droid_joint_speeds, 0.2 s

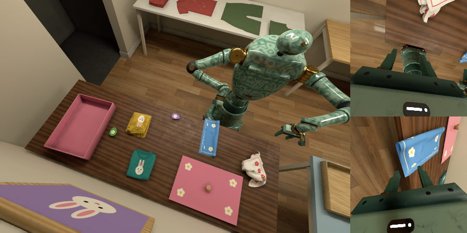R joints 49 65 -86 144 27 -95 23, 397 -241 55, 72 -2 -70, 69 8 72, 48. L joints 112 41 -99 101 133 -107 93, 498 195 210, -1 0 -100, 1 -100 0, 60. Torso joints 295. Base. Camera 1014 -423 1124, -42 -9 -90, -31 95 5

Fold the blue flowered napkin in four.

[-0.02, -0.04, -0.01, -0.04, -0.04, 0.01, 0.01, 0.57, 0.00, 0.00, 0.00, 0.00, 0.00, 0.00, 0.00, 0.46, 0.000, 0.000, 0.000, 0.00]
